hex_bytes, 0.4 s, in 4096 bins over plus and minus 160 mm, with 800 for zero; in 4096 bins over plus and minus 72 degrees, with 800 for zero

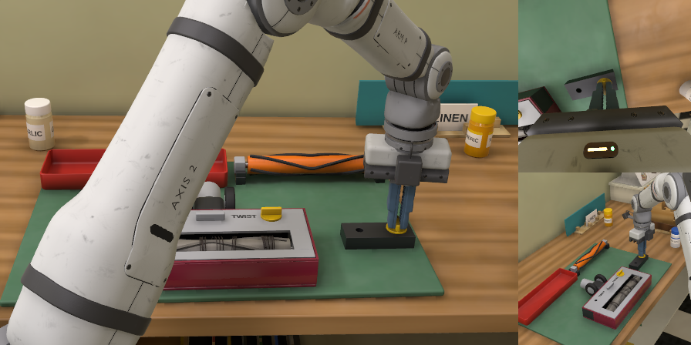R 216 537 887, 1 100 0, 100 -1 -9, 5. Base. Camera 587, 2 47 88, 100 -3 0

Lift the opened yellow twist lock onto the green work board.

8017FF815800800800D62800800800
